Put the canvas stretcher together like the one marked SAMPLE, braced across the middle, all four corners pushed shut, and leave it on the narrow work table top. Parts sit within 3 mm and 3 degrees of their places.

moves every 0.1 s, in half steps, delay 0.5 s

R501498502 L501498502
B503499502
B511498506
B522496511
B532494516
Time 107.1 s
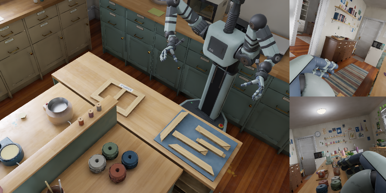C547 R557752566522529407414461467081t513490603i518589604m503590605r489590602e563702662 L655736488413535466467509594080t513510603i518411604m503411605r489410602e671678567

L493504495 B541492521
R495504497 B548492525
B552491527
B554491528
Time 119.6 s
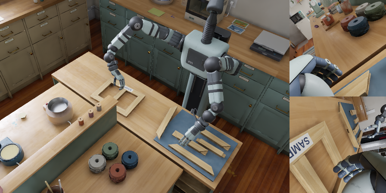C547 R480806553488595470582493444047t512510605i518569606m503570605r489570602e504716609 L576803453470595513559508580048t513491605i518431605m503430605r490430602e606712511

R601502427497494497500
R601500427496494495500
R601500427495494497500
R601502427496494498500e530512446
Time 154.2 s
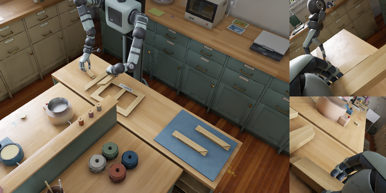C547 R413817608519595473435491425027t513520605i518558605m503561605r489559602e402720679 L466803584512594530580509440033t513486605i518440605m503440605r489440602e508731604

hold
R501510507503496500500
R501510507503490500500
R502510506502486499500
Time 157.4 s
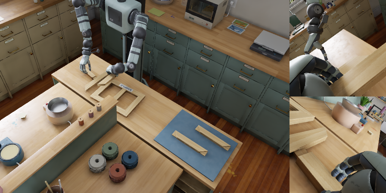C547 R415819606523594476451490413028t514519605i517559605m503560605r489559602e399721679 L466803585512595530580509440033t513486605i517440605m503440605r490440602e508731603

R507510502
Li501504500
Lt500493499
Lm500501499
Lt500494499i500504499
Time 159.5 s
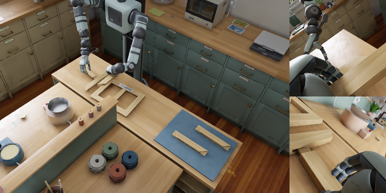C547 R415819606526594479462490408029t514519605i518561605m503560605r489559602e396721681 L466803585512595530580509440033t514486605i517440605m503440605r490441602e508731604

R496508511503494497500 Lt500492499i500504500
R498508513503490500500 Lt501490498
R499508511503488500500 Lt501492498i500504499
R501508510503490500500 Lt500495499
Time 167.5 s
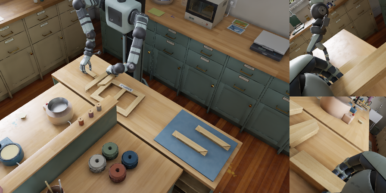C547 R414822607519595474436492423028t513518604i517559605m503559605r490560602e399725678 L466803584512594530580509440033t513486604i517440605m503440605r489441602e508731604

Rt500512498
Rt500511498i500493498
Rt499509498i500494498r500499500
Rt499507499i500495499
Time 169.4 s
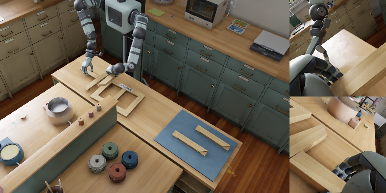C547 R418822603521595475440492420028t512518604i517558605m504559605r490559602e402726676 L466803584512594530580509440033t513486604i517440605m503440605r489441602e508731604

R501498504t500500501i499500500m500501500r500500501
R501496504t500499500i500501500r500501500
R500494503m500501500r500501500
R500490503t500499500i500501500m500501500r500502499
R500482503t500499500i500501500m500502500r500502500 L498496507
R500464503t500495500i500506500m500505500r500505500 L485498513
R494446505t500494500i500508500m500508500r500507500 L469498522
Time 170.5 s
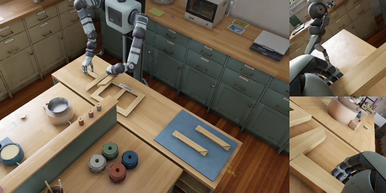C547 R419819603521595475441492420033t512516604i517561605m504561605r490562602e402725677 L466803585512594530580509440033t513486604i517440605m503440605r489441602e508731604

R395488571500504500500e421484568 L383500563
R395490574 L386500564
R395492574500502500500 L386500564498498501500
R395492574500502500500 L387500562498496501500
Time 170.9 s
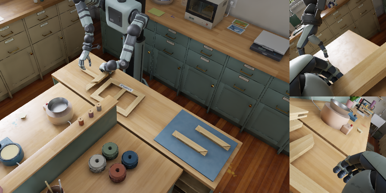C547 R413808607521594475440492420045t512510604i517568605m504569605r490568602e398716682 L451803592512594531580509441033t513486604i517440605m503440605r489441602e498727606

R402492570500502500500 L390500560
R413492561500502500500 L399498555500496500500
R440494544500502500500 L426498543
R467496523 L454498526
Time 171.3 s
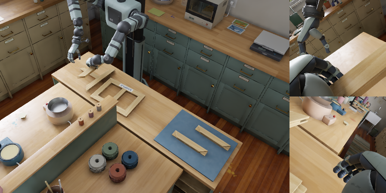C547 R390805622520594474438492422046t512510604i517568605m504569605r490569602e383711697 L426804605512594531581509442033t513486604i517440605m503440605r489441602e483726611

R491496508 L482498510
L500498503
R503498500
L504498502
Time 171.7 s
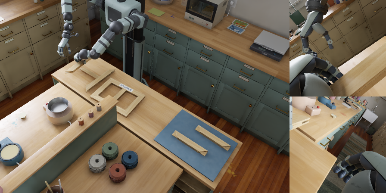C547 R370804635520594474437492423046t512510604i517568605m504569605r490569602e371710715 L403804617512594531582508444033t513486604i517440605m503440605r489441602e470730616

hold
L498504507
L493510511498502501500
L487520519498504501500
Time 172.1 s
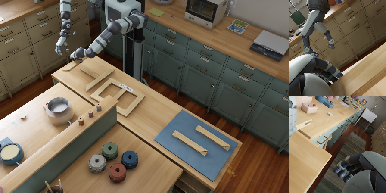C547 R367804637520594474437492423046t512510604i517568605m504569605r490569602e369710719 L399805619512594531583508444033t513486604i517440605m503440605r489441602e467732618

L481528524500506500500
L480536525500506500500
L481542524
L487544519498502501500
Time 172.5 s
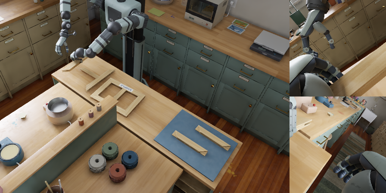C547 R367804637520594474437492423046t512510604i517568605m504569605r490569602e369710719 L398806620512594531582508444033t513486604i517440605m503440605r489441602e466733618

L495544510
L501538504
L504530502
L504518502
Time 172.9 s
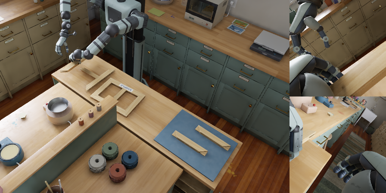C547 R367804637520594474437492423046t512510604i517568605m504569605r490569602e369710719 L394812624513595530580508441033t513486604i517440605m503440605r489441602e463739620

L504508502
hold
hold
Lt500491499m499501500r501502499
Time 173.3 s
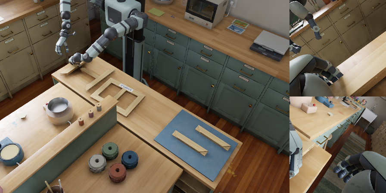C547 R367804637520594474437492423046t512510604i517568605m504569605r490569602e369710719 L393821625513595530580508440033t513486604i517440605m503440605r489441602e460746621

hold
L504504502t500493499i500504499m500501500
Lt500498500i500501500m501500500r499500500
L504502502t500501500i500499500
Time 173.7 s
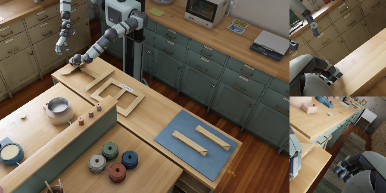C547 R367804637520594474437492423046t512510604i517568605m504569605r490569602e369710719 L393823625512595529580508440033t513486604i517440605m503440605r489441602e460748621

Lm500499500r499499500
Lt499501500i500499500m500499500r500498500
Lt499501500i500499500m500498500
Lt499503500i500497500m500497500r500496501
Lt499506500i500493500m500493500r500491501
Lt499507500r500490500
Lt498507500r500489500
hold
Lr501500500
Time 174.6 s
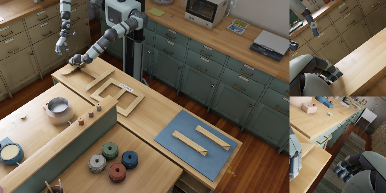C547 R367804637520594474437492423046t512510604i517568605m504569605r490569602e369710719 L393823625512595529580508440036t514487604i517438605m504438605r489439602e460749621

L506502500r500503500
L503502497t498505500
L499502493
L492500481t497504500
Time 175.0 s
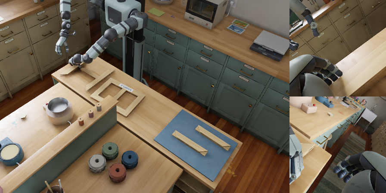C547 R367804637520594474437492423046t512510604i517568605m504569605r490569602e369710719 L392823625512595529580508440046t514491604i517432605m503432605r489429602e460749621

L485500473t496502499
L484500472
L489500478t497499499
L498498489t497498500
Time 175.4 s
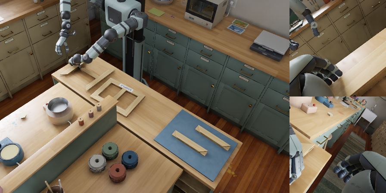C547 R367804637520594474437492423046t512510604i517568605m504569605r490569602e369710719 L392823625513595529580508440048t514493605i517432605m503432605r490430602e460749621

hold
Lt498498500
Lt499498500
Lt500497500i500502500m500502500r500502500
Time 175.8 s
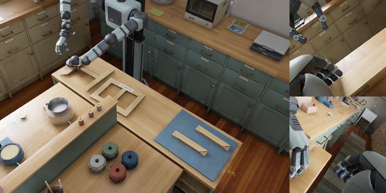C547 R367804637520594474437492423046t512510604i517568605m504569605r490569602e369710719 L388823620513595529580508440051t513495604i517432605m503432605r489430602e460759623

Lt501494500i500505500m500505500r500505500
Lt501494500r500505500
Lt501494500i500505500m500505500r500505500
Lt500495500i500504500r500504500
Lt500496500
Lt500500501i500501500r500503500
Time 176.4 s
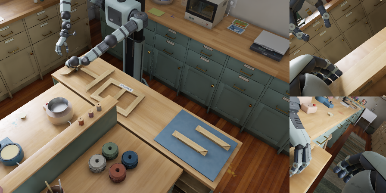C547 R367804637520594474437492423046t512510604i517568605m504569605r490569602e369710719 L388823618513595529580508440049t512493604i517432605m503432605r489431602e459763624

Lt501487498i500507498m500504499r500505500
Lt502475494i500514496m500507498r500505500
Lt503470491i500517495m500509497
L507500502t502475493i500514497m500507498r500505499
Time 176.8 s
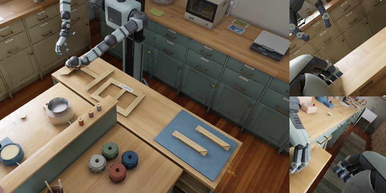C547 R367804637520594474437492423046t512510604i517568605m504569605r490569602e369710719 L388823618513595529580508440037t513487604i517438605m503438605r489436602e459763624

L511500498502502499500t502477494m500508498
L516500494502504499500t501481496i499512498m500507499r500504499
L519502494500504500500t500485497i499510498m500505499r500503499
L517502496t499489498i500508499m500504499r500502500
L514502498500502500500t499492499i500506499m500503499r500501500
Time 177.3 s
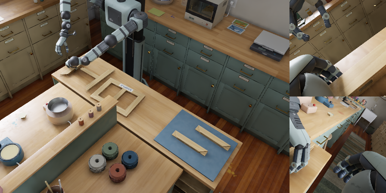C547 R367804637520594474437492423046t512510604i517568605m504569605r490569602e369710719 L387823618512595529580508440032t513485604i518439605m503439605r489440603e459763624

Lt498494499i500505499m500502499
Lt498495499i500504499
Lt498495499
L507502502t498492499i500506499
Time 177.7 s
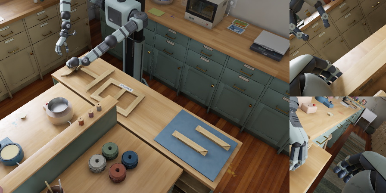C547 R367804637520594474437492423046t512510604i517568605m504569605r490569602e369710719 L389823617513595529578508438033t514485604i517439605m503440605r489440602e459764624

L510502499t499487498i500508498m501504499
L513502497t499484497i500510498
L516502494500502497500m501505499r500502500
L518502493m500505499
L519502492t500486497
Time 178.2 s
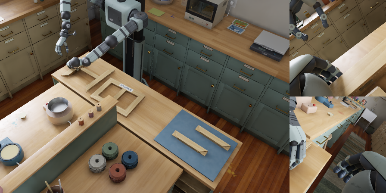C547 R367804637520594474437492423046t512510604i517568605m504569605r490569602e369710719 L390823617513595529578509438034t513486604i518439605m503439605r489440602e460764623

L522502492500500500500e508508493
L525502489
L526502488t500488498i499508499r500503499
L525502489m500504499
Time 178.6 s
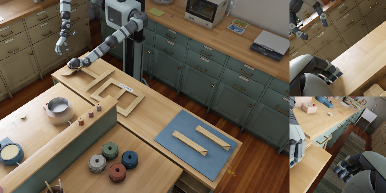C547 R367804637520594474437492423046t512510604i517568605m504569605r490569602e369710719 L391823615513595529577508437033t512485604i518439605m504439605r490439602e460764623

L519502494
L511502498t500489498r500501500
L508502501
Lt499490499i500508498
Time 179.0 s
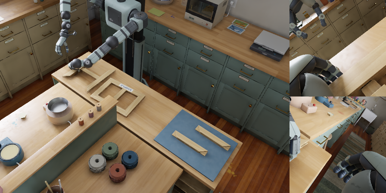C547 R367804637520594474437492423046t512510604i517568605m504569605r490569602e369710719 L394823613513595529577509437033t512485604i518439605m504439605r490439602e462764622

Lt499491499i500507498
hold
L504502505i500507499
L501502507t499489498i500508499
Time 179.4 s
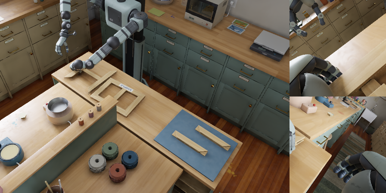C547 R367804637520594474437492423046t512510604i517568605m504569605r490569602e369710719 L397823611514595529577508437033t513485604i517439606m503439605r490439602e464764620

L502502509500502500500t499487498
L503502510r500501500
L505502509500502500500t499487498
L508502506
Lt499489498m500503499
Li500506499
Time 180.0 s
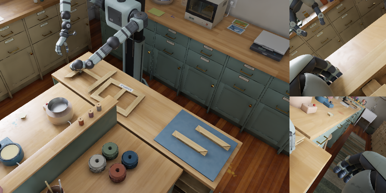C547 R367804637520594474437492423046t512510604i517568605m504569605r490569602e369710719 L396823611514595529577508437034t513486604i517439605m503440605r490440602e463764620

Lt500490499
hold
hold
L504502507
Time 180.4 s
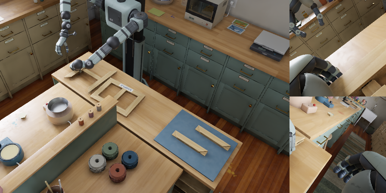C547 R367804637520594474437492423046t512510604i517568605m504569605r490569602e369710719 L396823612514595529576508436033t512486604i517439605m503440605r490440602e463763620

L501502510
Lm500502500
L502502509501502502500t499490499i500505499
L504502507
L505502506t499491498
L507502505i500504499
Lt499492499
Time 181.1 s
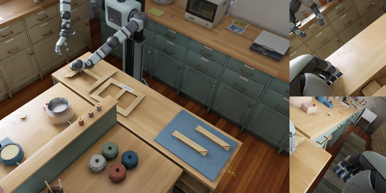C547 R367804637520594474437492423046t512510604i517568605m504569605r490569602e369710719 L396823612514595529576508436034t512486605i517440605m503440605r490440602e463763620

Lt499491499i500505499
Lt500488499i500506499m501503499
Lt500487498i500507499
L505502506
Lt500488498m500503499
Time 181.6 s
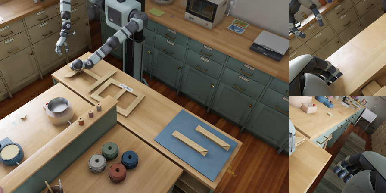C547 R367804637520594474437492423046t512510604i517568605m504569605r490569602e369710719 L396823612514595529576508435034t512486604i517439605m503440606r490440602e463763620

L507502505t500489498
L510502502t500490498
L514502498i500506499
L519502494r500501500
L522502492i500507499
L523502490
L522502492
L518502493
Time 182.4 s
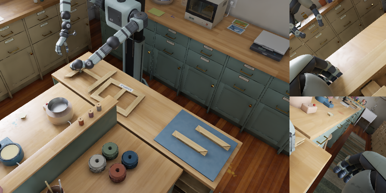C547 R367804637520594474437492423046t512510604i517568605m504569605r490569602e369710719 L397823612514595529576508435033t512485604i517439606m504439605r490439602e463763620

hold
hold
hold
Rt500499500i500501500m500501500r500501500 L507500502t500495500i500504500m500502500r500501500
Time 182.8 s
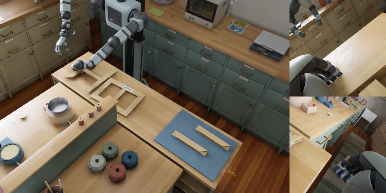C547 R367804637520594474437492423046t512510604i517568605m504569605r490569602e369710719 L400823610514595529576509435034t512485604i518439606m504439605r490439602e465762618

Lt500499500i500501500m500501500r500501500
L505498503t500501500i500499500m500499500r500499500
L505496503
R507498502500494500500 L505492503t500501500i500499500m500499500r500498500
R511498504500484500500 L504482505t500501500i500499500m500498500r500498500
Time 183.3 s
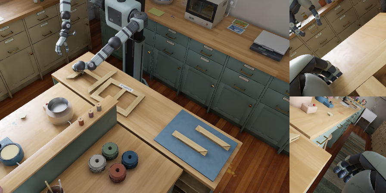C547 R367804637520594474437492423046t512510604i517568605m504569605r490569602e369710719 L401823609514595529576509435034t513485604i518439606m504439605r490439602e466762618

R516498507500468500500 L504464505t500505500i500495500m500495500r500494500
R522498510498454501500 L507448505t500506500i500492499m500493499r500493500
R526500512498446501500 L521442497497492500500t500504500i500494499
R528500511500446500500 L540446492500482500500t500501500
R528500508500446500500 L568464481501472502500m500499500
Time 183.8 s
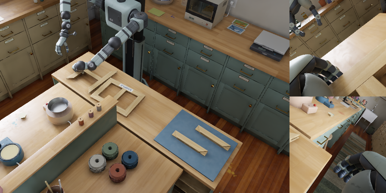C547 R368804637520594474438492422047t512509604i517569605m504570605r490569602e369710719 L401822609514595529576509435037t513487604i518437606m504438606r490438602e467762617

R528498508500450500500 L587484473501462502500
R528498511500450500500 L603492464500452500500
R528500511500446500500 L616498461502446499500
R529500509500442500500 L625500459501444502500
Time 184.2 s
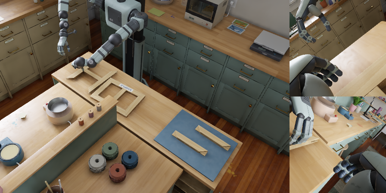C547 R372804639527595481464491407047t512509604i517569605m504570605r490569602e366712723 L403813608514595529577508437048t513492604i518431605m504432605r490431602e468752615

R532500510500442500500 L627502457501442502500
R532500510500442500500 L624502457502442499500
R530500511500444500500 L622502458502444499500
R529500509500446500500 L621500460500444500500
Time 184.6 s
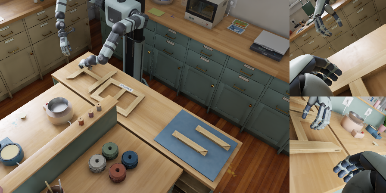C547 R377804641532595493501492400047t512509604i517569605m504570605r490569602e365714722 L419808602505595531591508460049t513492604i518430605m504430605r490430602e476728613

R528500511500448500500 L622500461500444500500
R523500509502458499500 L622500461500444500500
R516500507502474499500 L622500461500444500500
R508500506500488500500 L616500461500444500500
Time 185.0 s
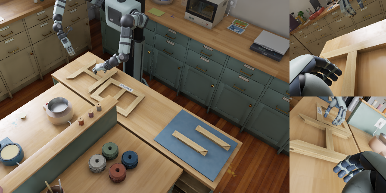C547 R383804643532595506543492410047t512509604i517569605m504570605r490569602e366717716 L445808593491595531600509502049t513492604i518430605m504430605r490430602e491714613

R501498504 L609498464501446502500
L589498471500458500500
R500498503499500498500 L561498482500472500500
R500500503 L532500491500484500500
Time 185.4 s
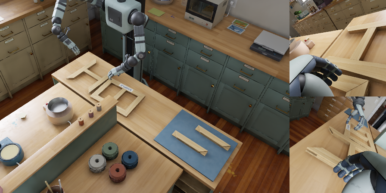C547 R389805645527595518572492431047t512509604i517569605m504570605r490569602e369719708 L470808584479595525590509542049t513491604i518430605m504430605r490430602e507709613

R498500501500500500500 L510498497
L501498502
hold
hold
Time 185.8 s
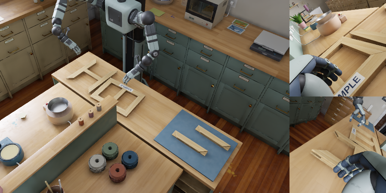C547 R390804646526595519576492435047t512509604i517569605m504570605r490569602e369719707 L492808576471594516568509573049t513491604i518430605m504430605r490430602e521708614

hold
L498498504
L495498504
hold
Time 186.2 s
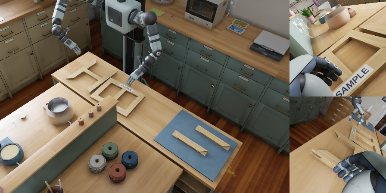C547 R390805645527594519576492435047t512509604i517569605m504570605r490569602e369720707 L496809574470594514563509577049t513491604i518430605m504430605r490430602e523708615

hold
hold
B500502500
B500506500
B500511500
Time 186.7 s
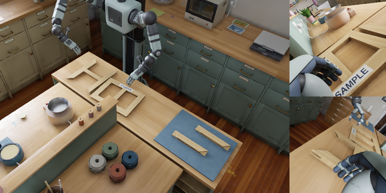C547 R390804645526594519576492435047t512509604i517569605m504570605r490569602e369719707 L496809574470594514563509577049t513491604i518430605m504430605r490430602e523708615

B500517500
B501523500
B501529500
B501534500
B501539500
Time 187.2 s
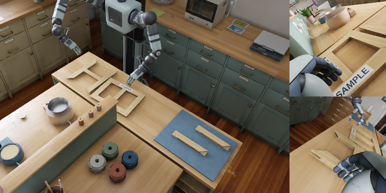C547 R391805645527594519576492435047t512509604i517569605m504570605r490569602e370719706 L497808574470594514563509577049t513491604i518430605m504430605r490430602e523708614

L503498503 B501544500
B501548500
B501551500
B501555500
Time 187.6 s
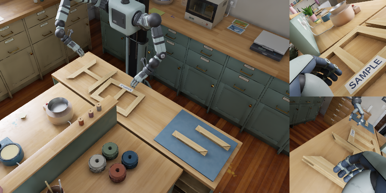C547 R399805638527594519576492435047t512509604i517569605m504570605r490569602e377720700 L505808567470594514563509577049t513491604i518430605m504430605r490430602e530708608

B501559500
B501562500
B502564500
B502565500
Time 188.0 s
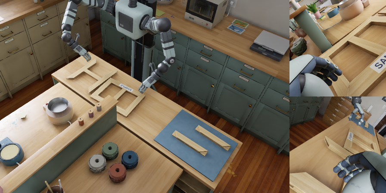C547 R413804626527594519576492435047t512509604i517569605m504570605r490569602e391720688 L519808555470594514563509577049t513491604i518430605m504430605r490430602e544708597

R500500503 B501566500
B501568499
B502568499
B502567500
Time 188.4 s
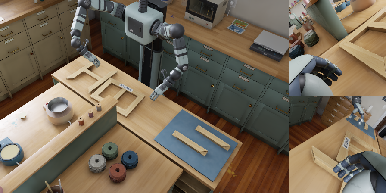C547 R433804609527594519576492435047t512509604i517569605m504570605r490569602e410720673 L539808538470594514563509577049t513491604i518430605m504430605r490430602e563708581

B501567500
B501566500
B501564500
B501562500
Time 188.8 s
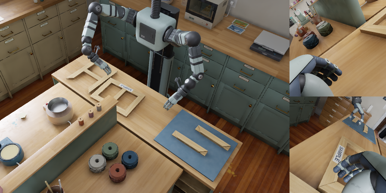C547 R455805591527594519576492435047t512509604i517569605m504570605r490569602e432720655 L561808520470594514563509577049t513491604i518430605m504430605r490430602e585708563

B501559500
B502555500
B502552500
B501548500
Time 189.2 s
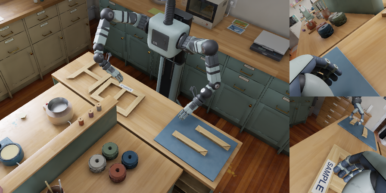C547 R477805573527594519576492435047t512509604i517569605m504570605r490569602e454720636 L583808501470594514563509577049t513491604i518430605m504430605r490430602e607708544

B501545500
B501540500
B501534500
B500529500
